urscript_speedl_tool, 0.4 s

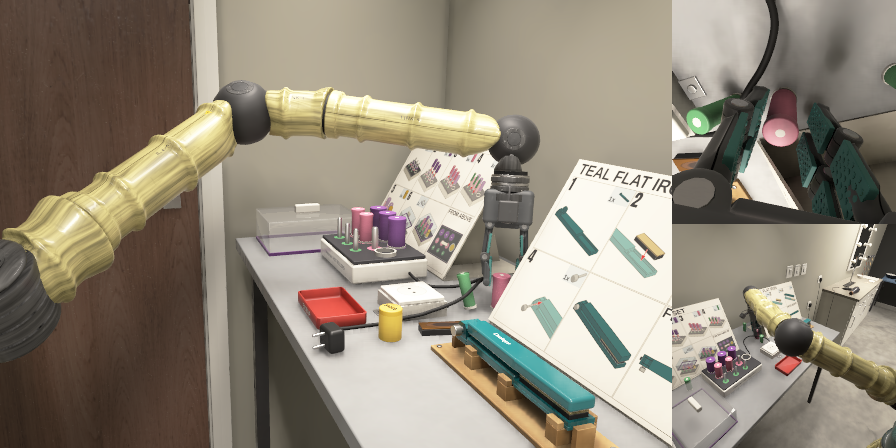R 291 329 1000, -4 99 -15, 96 0 -27, 38. Camera 1240, 0 23 97, 100 -1 0

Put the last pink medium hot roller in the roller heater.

speedl(in_tool([-0.001, 0.000, 0.001, 0.00, 0.00, 0.00]), a=5)
rq_move(255)
